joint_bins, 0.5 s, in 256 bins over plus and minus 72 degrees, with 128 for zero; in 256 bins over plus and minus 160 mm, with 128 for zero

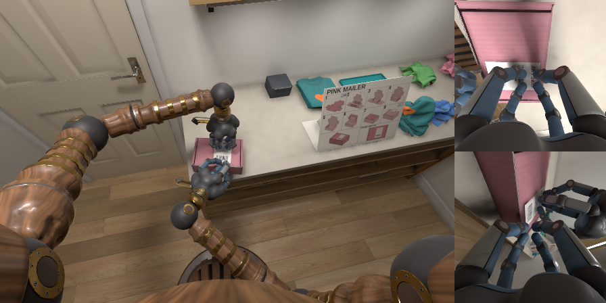R joints 2 -10 -58 110 -70 -86 106, 500 23 925, 82 -37 -44, 9 -67 74, 15, tips 0 -17 179, 17 0 179, 0 17 178, -17 0 179. L joints 28 62 -94 98 61 -90 -67, 628 17 912, 2 0 -100, 73 68 2, 26, tips 0 22 179, 23 -1 179, 1 -24 179, -22 1 179. Torso joints 449. Base. Head 0 58. Camera 101 1 1679, 53 0 -85, 0 -100 0

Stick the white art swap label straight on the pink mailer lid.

130 124 129 121 125 134 135 19 128 128 128 128 128 128 128 128 128 128 128 128 128 128 128 129 128 127 129 50 128 128 128 127 128 128 128 130 128 128 127 128 129 128 128 128 128 128
